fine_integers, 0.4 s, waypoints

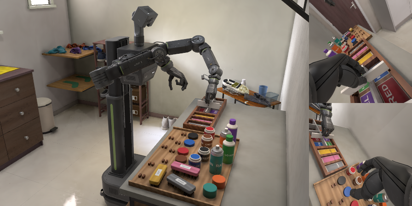R 424 -330 283, 0 0 -100, 91 41 0, 44, tips 13 11 104, 20 67 105, 5 68 105, -8 34 55, -18 33 50. L 512 28 92, -3 -5 -100, -5 100 -4, 1, tips 12 -32 105, 20 -46 105, 5 -47 105, -9 -36 47, -18 -35 43. Base. Camera 841 -1594 734, -37 85 -37, 92 39 0
42368,-33050,28343,-17128,-26321,-5,4362,1279,1132,10444,1996,6744,10530,505,6763,10529,-827,3416,5530,-1761,3304,4999,51216,2812,9153,791,-31051,698,141,1240,-3250,10482,2035,-4594,10540,498,-4708,10516,-882,-3553,4730,-1848,-3497,4320,0,0,0

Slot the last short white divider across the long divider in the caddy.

42345,-33035,28374,-17127,-26322,-7,4345,1252,1053,10426,1991,6718,10531,546,6806,10510,-838,3412,5480,-1819,3301,4949,51249,2838,8157,919,-31062,744,0,1442,-5083,9774,1807,-3749,10236,455,-3952,10127,-899,-3576,4721,-1819,-3498,4322,5,-4,0
